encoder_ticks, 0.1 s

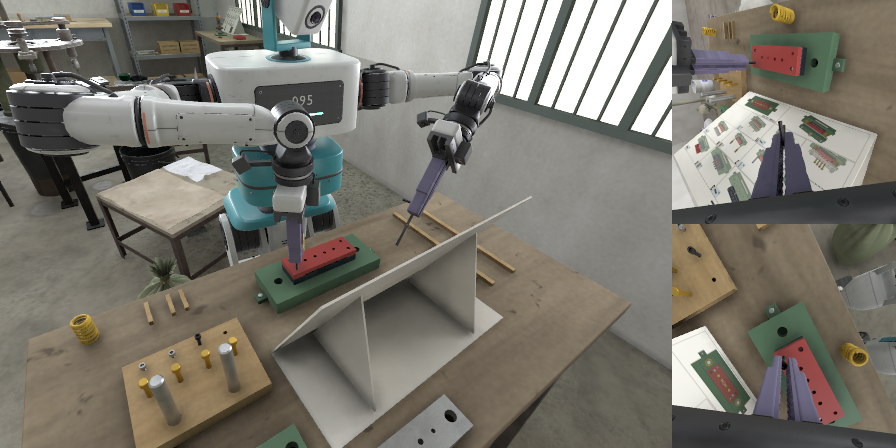R joints 106 34 -98 119 -78 84 -157, 365 -106 100, 0 0 -100, -87 50 -1, 8. L joints 101 74 -93 129 107 -50 77, 417 133 175, 30 -64 -71, -29 64 -71, 4. Torso joints 309. Base. Camera 854 -282 539, -72 39 -58, 45 89 4
3252,2438,929,3399,1155,3009,260,8,3197,2889,995,3515,3260,1479,2924,4,309,0,0,2048

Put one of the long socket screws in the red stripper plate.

3238,2437,919,3402,1136,2999,264,0,3197,2889,995,3515,3261,1479,2923,0,309,0,0,2048
